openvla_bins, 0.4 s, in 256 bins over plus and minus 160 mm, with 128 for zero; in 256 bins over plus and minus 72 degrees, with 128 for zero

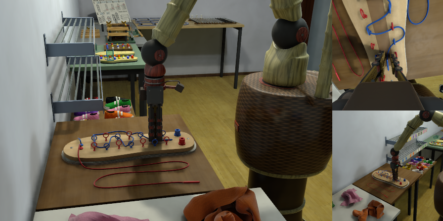R -36 80 1179, 0 93 37, -5 -37 93, 16. Camera 556, 1 -93 -37

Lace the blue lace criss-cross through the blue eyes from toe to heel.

129 132 128 128 127 128 31
